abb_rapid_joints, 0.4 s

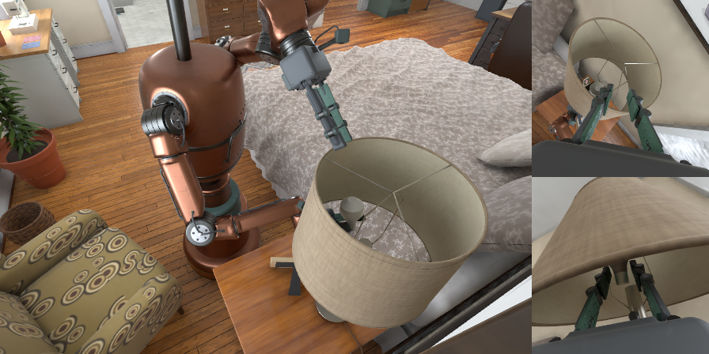R joints 24 29 -26 95 73 70 -78, 669 -370 466, 47 -36 80, -58 -81 -3, 43. L joints 125 -6 -21 32 -137 87 52, 586 -362 728, 62 -37 -69, -22 -93 31, 33. Torso joints 430. Camera 582 -831 1079, -21 65 -73, 95 32 1
T_ROB_R: MoveAbsJ [24.2,29.3,-26.3,95.2,72.7,70.3,-77.8], vmax, fine, tool0;
T_ROB_R: g_MoveTo 43.3;
T_ROB_L: MoveAbsJ [124.7,-6.2,-21.3,31.6,-137.5,86.5,52.1], vmax, fine, tool0;
T_ROB_L: g_MoveTo 32.9;
Set_torso [430.1];

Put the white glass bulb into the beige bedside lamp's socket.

T_ROB_R: MoveAbsJ [24.1,35.7,-22.3,99.9,84.7,59.7,-76.7], vmax, fine, tool0;
T_ROB_R: g_MoveTo 24.7;
